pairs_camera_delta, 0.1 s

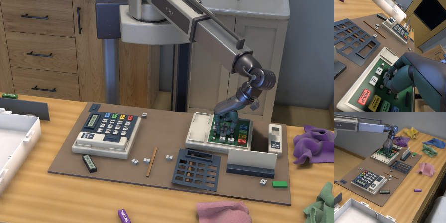R 194 67 1685, 1 87 50, -98 -10 18, 0, tips 16 34 122, 16 65 123, 7 33 70, -8 29 64, -17 31 56. Base. Camera 1025, 3 -84 -54

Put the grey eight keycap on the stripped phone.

position x=+0 y=+0 z=+0 grip=+1 thumb thumb_x=+0 thumb_y=-1 thumb_z=+0 index index_x=+0 index_y=+1 index_z=+0 middle middle_x=+0 middle_y=-1 middle_z=+1 ring ring_x=-1 ring_y=+0 ring_z=-1 little little_x=+1 little_y=+0 little_z=+1 | base forward=+0 left=+0 turn_left=+0.0
